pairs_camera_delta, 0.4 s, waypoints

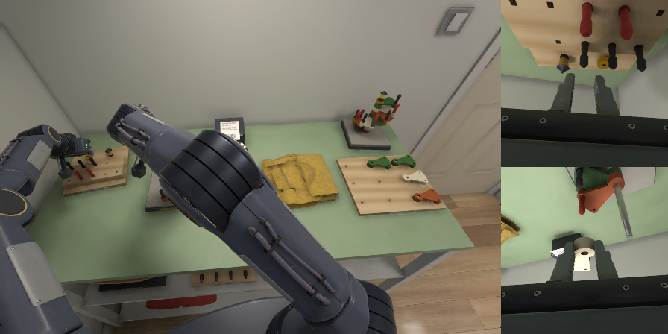R -220 -48 717, 12 17 98, -98 -16 15, 25. L -585 -49 862, -13 10 99, -98 16 -15, 25. Base. Head -15 49. Camera 728, 0 -65 -76

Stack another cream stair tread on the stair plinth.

R: position x=-57 y=-13 z=-7 rotation rx=+1.3 ry=-3.2 rz=-3.7 grip=-10 | L: position x=+0 y=+0 z=+0 | base forward=+0 left=+0 turn_left=+0.0
